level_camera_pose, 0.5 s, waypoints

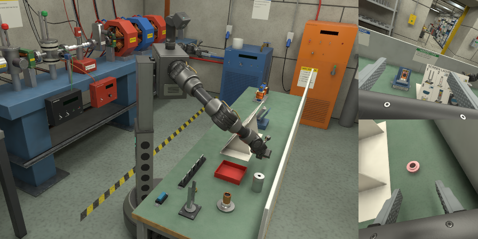R 557 930 1485, 41 64 65, 85 -1 -52, 60. L 290 525 2301, 85 7 -52, -51 -14 -85, 110. Base. Camera 1009, 2 44 90, 100 -5 0
R639733621541564565585499448060 L572631825585507448449486415110 B500500500

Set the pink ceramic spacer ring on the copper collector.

R649742639522565573596500471060
